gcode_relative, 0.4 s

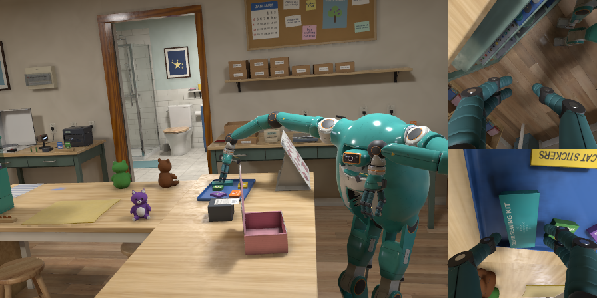R 290 -836 51, 25 -17 -95, 58 82 1, 70, tips 0 -44 146, 12 43 147, -12 43 147. L 369 255 136, 13 1 -99, -99 0 -13, 32, tips 0 25 146, 12 -24 147, -12 -25 147. Base. Camera 1637 1180 732, -55 -81 -21, -81 58 -8

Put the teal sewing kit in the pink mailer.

T1 G91 G1 X-0.7 Y0.9 Z-25.7 A0.0 B0.0 C0.0 S70.7
T2 G91 G1 X0.0 Y0.0 Z0.0 A0.0 B0.0 C0.0 S32.4
